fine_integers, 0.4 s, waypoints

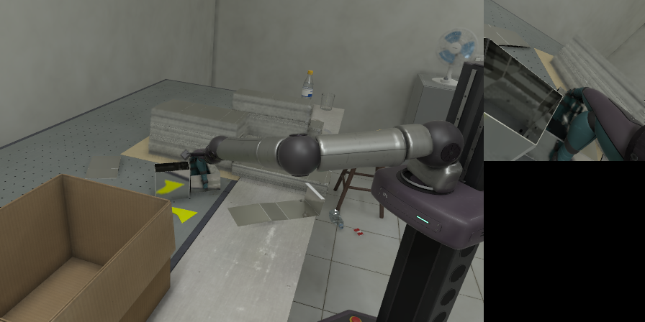R 440 -598 36, -2 -26 -97, -7 -96 26, 96, tips 10 -24 117, 22 119 118, 3 111 126, -14 113 119, -32 112 97. Camera 918 551 679, -45 -79 -42, -89 46 8
43997,-59779,3604,28773,-1000,-149,9600,952,-2424,11698,2205,11904,11807,332,11138,12591,-1388,11281,11945,-3159,11198,9703

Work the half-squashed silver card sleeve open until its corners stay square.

44028,-58426,3180,28866,-1039,-179,9600,781,-2183,11868,2202,11228,12165,401,10749,12703,-1284,10693,12133,-3158,11204,9740
